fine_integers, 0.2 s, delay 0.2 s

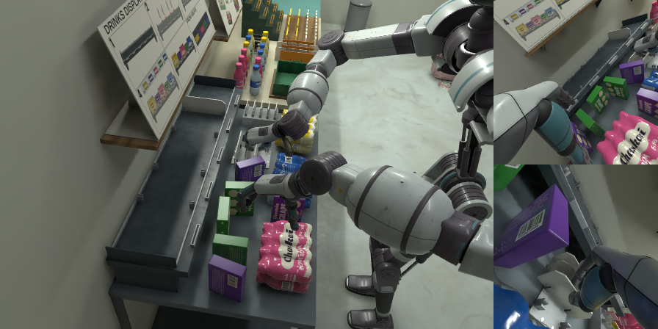R 653 -132 88, 8 -50 -86, 100 5 7, 13, tips 21 41 153, 30 75 155, 5 75 154. L 562 407 308, 1 1 -100, -94 35 0, 119, tips 21 14 152, 30 -130 154, 6 -130 154. Base. Camera 562 1095 1089, 8 -74 -67, -99 -15 5
65315,-13206,8806,18698,19252,-4290,1312,2119,4147,15315,2970,7490,15458,541,7508,15429,56201,40726,30789,-17891,25660,104,11900,2136,1354,15193,2991,-12960,15360,575,-13012,15448,0,0,0

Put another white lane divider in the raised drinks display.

65205,-13171,7709,18679,19258,-4238,1338,2119,4155,15314,3045,7503,15473,531,7566,15424,56186,40717,30812,-17890,25658,99,11900,2136,1354,15193,2991,-12959,15360,575,-13010,15448,-4,0,0
